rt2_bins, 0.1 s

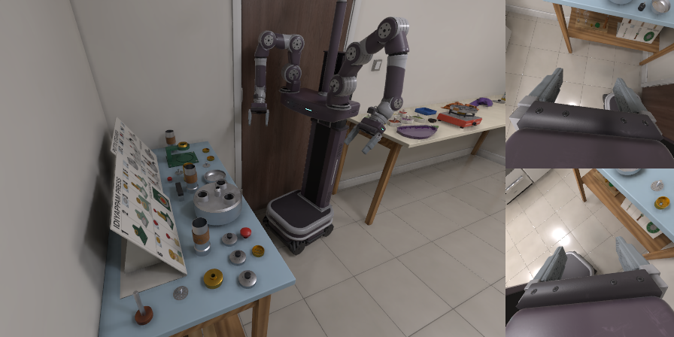R 322 -155 178, 42 52 -74, 76 -65 -3, 92. L 244 446 254, 65 -10 -76, -20 -98 -4, 94. Base. Camera 1146 950 690, -50 -70 -52, -82 57 2

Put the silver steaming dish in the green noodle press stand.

0 132 145 124 128 125 141 115 128 128 128 128 128 128 0 128 128 128
